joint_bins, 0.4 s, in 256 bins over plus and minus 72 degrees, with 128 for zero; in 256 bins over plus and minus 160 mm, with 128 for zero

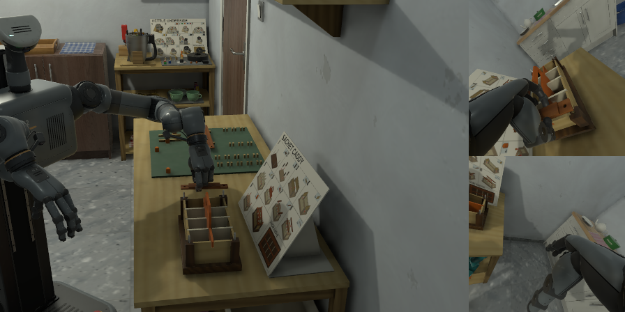R joints 25 65 5 124 62 -98 35, 535 -336 273, 0 0 -100, 100 0 0, 96, tips 17 -13 122, 29 106 123, 6 107 125, -18 107 121. L joints 30 67 -26 121 69 -65 11, 563 201 129, 1 -1 -100, -78 62 -1, 9, tips 17 -28 107, 25 -63 109, 6 -45 63, -13 -42 57. Torso joints 540. Base. Camera 1363 -1011 879, -45 80 -40, 87 49 2

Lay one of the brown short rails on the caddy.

128 128 128 128 128 128 128 255 128 128 128 128 128 128 128 128 128 128 128 128 127 128 127 128 126 129 128 0 128 128 128 128 128 128 128 128 128 128 128 128 128 128 128 128
